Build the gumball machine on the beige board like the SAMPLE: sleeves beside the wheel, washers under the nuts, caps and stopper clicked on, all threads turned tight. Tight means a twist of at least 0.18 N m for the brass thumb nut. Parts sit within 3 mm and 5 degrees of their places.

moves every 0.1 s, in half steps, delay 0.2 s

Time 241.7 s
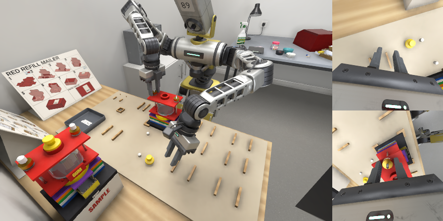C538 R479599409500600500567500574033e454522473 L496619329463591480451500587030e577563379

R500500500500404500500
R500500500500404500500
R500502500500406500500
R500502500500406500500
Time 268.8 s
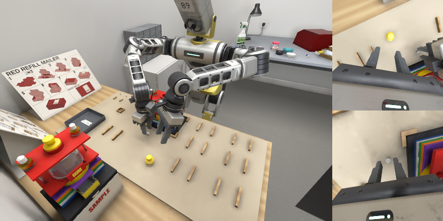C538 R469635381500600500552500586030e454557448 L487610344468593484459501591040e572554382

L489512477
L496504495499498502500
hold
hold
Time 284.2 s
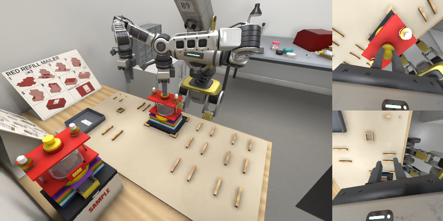C538 R444599443500600500528500596030e425542513 L492596401500600500501500600022e564537392

L500508500
L500514500500500500490
L500520500
L500528500
L500534500
L500538500
L500540500
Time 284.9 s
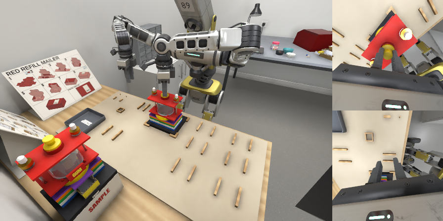C538 R444599443500600500528500596030e425542513 L492596401500600500501500600021e564537392

L500538500
L500528500
L500516500
L500510500
L500506500
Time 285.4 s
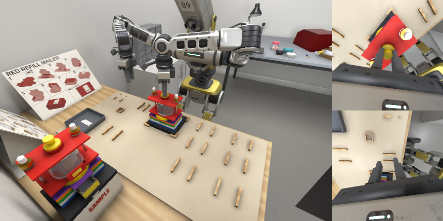C538 R444599443500600500528500596030e425542513 L492596401499600500501500600021e564537392

L500504500
L500504500500500497513
hold
hold
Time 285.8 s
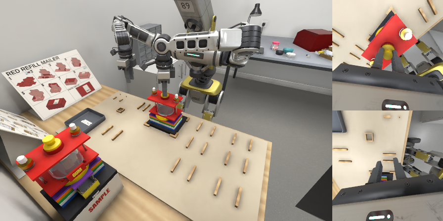C538 R444599443500600500528500596030e425542513 L492596401499600500501500600022e564537392

hold
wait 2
L500482500
L506460499
L538446496
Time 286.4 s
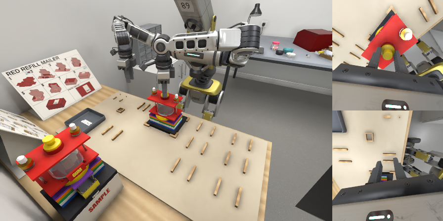C538 R444599443500600500528500596030e425542513 L492596401501600500501500600034e563537392

L575446489
L603454484
L613464484
L609470486e611496497
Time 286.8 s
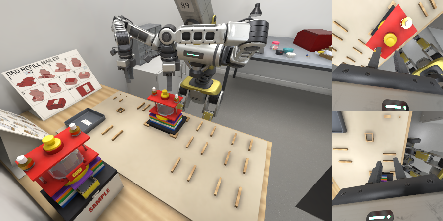C538 R444599443500600500528500596030e425542513 L500587400500600500501500600034e572534392

L601474487e599500503
L577480490e575506503
L550486492e548506503
L525494496
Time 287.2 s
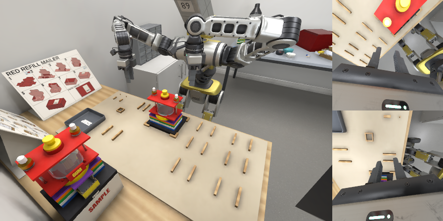C538 R444599443500600500528500596030e425542513 L523580397500600500501500600034e594533391

L508498499500500500500
hold
hold
hold
